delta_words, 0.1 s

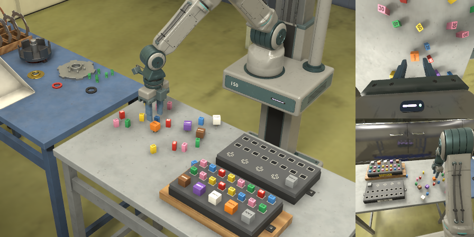R -81 1034 1533, 0 100 -1, 63 0 77, 43. Camera 1107, 0 57 82, 100 0 0

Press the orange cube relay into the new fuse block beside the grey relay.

R left 2 down 12 away 1 tipaway 0
